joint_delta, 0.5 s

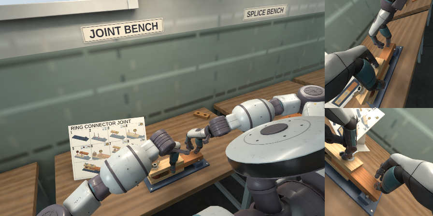R joints 143 55 -111 133 53 -61 75, 647 -117 955, 11 3 -99, 96 26 11, 14, tips 22 41 153, 33 75 155, 9 75 155. L joints 111 50 -69 134 68 -77 43, 576 43 983, 0 0 -100, -76 65 0, 38, tips 22 -19 153, 21 -100 155, 9 -55 93. Torso joints 349. Base. Camera -76 387 1702, 80 -37 -48, -45 -89 -7

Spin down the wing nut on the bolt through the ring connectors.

R486498493501474502512515t503485503i500500500m500500500 L491518508451521523436497t499501500i500506499m499500500 B500500500
